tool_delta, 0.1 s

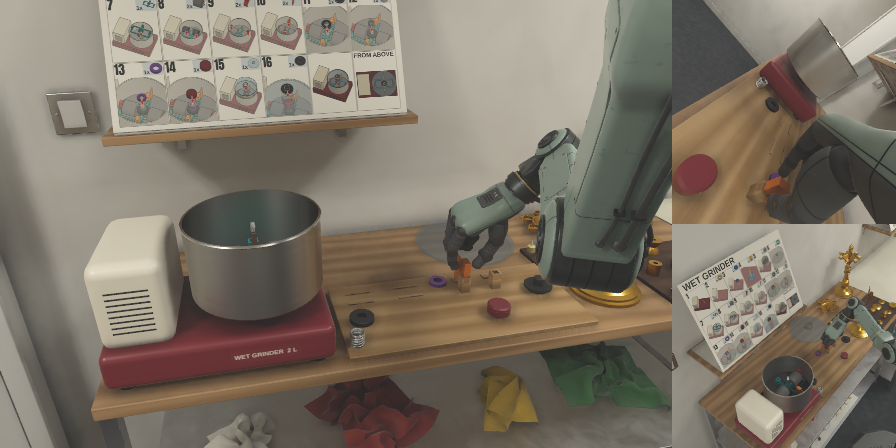R 242 487 841, -9 97 23, -99 -7 -13, 12, tips 20 34 148, 21 79 150, 8 52 89, -13 48 80. Base. Camera 562, -1 43 90, 100 3 0

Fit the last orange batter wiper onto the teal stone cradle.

R499500501500500499499t500500500i500500500m500500500r500500500 B500500500
